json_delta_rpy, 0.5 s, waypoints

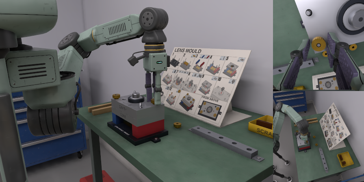R 539 -50 983, 0 0 -100, 34 94 0, 34. Base. Camera 76 -605 1188, 56 79 -24, 81 -58 -4

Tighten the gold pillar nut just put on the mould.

{"arm": {"position": {"x": -0.6, "y": 0.4, "z": -0.7}, "rotation": {"roll": 0.1, "pitch": 0.1, "yaw": 64.6}}, "base": {"forward": 0.0, "left": -0.5, "turn_left": 0.0}}
